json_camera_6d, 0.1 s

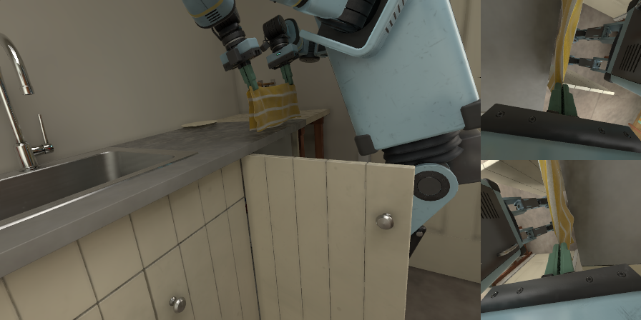R 184 -293 942, 26 96 2, -75 19 64, 2. L 38 -219 748, 39 89 22, 75 -18 -63, 2. Base. Camera 1064, -12 -96 -26
{"right": {"position": [0.184, -0.293, 0.942], "rotation": [-0.610, 0.185, -0.771, -0.748, 0.187, 0.637], "gripper": 0.002}, "left": {"position": [0.038, -0.219, 0.748], "rotation": [0.525, -0.415, 0.743, 0.754, -0.178, -0.632], "gripper": 0.002}, "base": [0.000, 0.000, 0.000]}

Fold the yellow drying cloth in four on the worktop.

{"right": {"position": [0.201, -0.288, 0.928], "rotation": [-0.613, 0.190, -0.767, -0.733, 0.227, 0.642], "gripper": 0.000}, "left": {"position": [0.054, -0.214, 0.735], "rotation": [0.522, -0.411, 0.748, 0.742, -0.215, -0.636], "gripper": 0.000}, "base": [0.000, 0.000, 0.000]}
